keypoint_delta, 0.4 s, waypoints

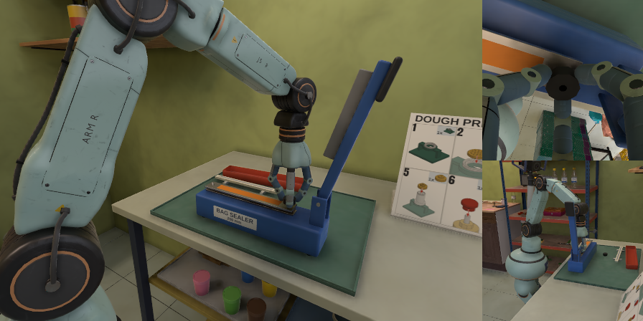R 125 298 580, 3 100 -2, 76 -4 -64, 25, tips 0 -20 146, 18 11 146, -18 11 147. Base. Camera 423, 0 33 95, 100 -1 0

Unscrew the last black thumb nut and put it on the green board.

R500500500504499464495501534t500508497i490494495m512493494 B500500500
